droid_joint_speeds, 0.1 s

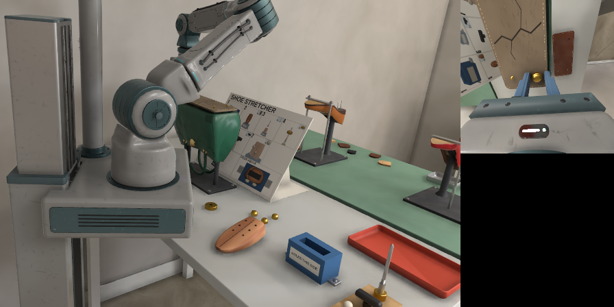R joints -28 55 82 99 -57 79 0, 172 497 287, 1 1 -100, -86 -51 -1, 30. Torso joints 555. Base. Camera 104 -886 555, 16 93 -32, 99 -14 9

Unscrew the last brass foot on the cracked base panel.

[-0.07, -0.34, -0.36, 0.02, 0.31, -0.30, 2.06, 0.73, -0.005, 0.000, 0.000, 0.00]
